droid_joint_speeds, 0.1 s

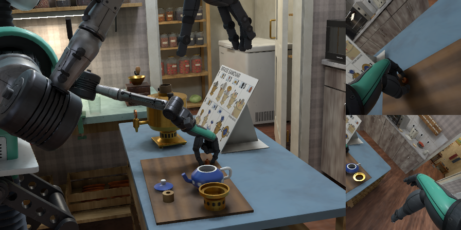R joints 0 82 57 106 89 -104 10, 366 -470 468, 1 0 -100, 100 1 1, 96, tips 15 -12 123, 21 106 124, 4 106 125, -13 107 122, -28 104 102. L joints 67 20 -80 69 36 -53 51, 625 44 23, 0 1 -100, -99 16 0, 15, tips 15 -26 124, 15 -68 125, 6 -44 74, -10 -41 66, -21 -39 59. Torso joints 263. Base. Camera -4 -1128 546, 39 88 -26, 91 -41 -5

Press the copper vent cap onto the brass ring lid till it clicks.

[0.00, 0.00, 0.00, 0.00, 0.00, 0.00, 0.00, 0.00, 0.000, 0.000, 0.000, 0.000, 0.000, 0.000, 0.000, 0.000, 0.000, 0.000, 0.000, 0.000, 0.000, 0.000, 0.000, 0.00, 0.00, 0.00, 0.01, 0.00, 0.00, 0.00, 0.95, 0.005, -0.011, -0.001, 0.001, 0.014, 0.000, 0.000, 0.000, 0.000, 0.000, 0.000, 0.000, 0.000, 0.000, 0.000, 0.000, 0.000, 0.000, 0.00]
